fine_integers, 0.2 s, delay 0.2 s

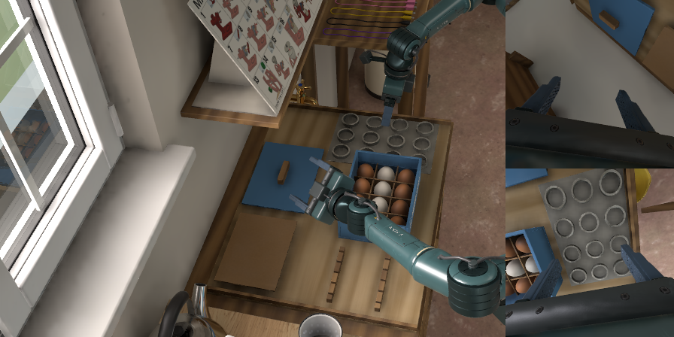R 446 -309 143, 14 -3 -99, -19 -98 0, 92. L 642 -7 201, 61 -74 -27, 48 62 -62, 86. Base. Camera 513 1111 1428, 15 -68 -72, -99 -10 -11
44573,-30912,14265,31023,-2916,2174,9222,64184,-740,20100,1890,19841,-10726,8628,0,0,0

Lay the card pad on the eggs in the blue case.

44567,-30917,14280,31022,-2916,2173,9222,67254,4896,16174,-8601,19777,-12036,8628,-2,-1,0
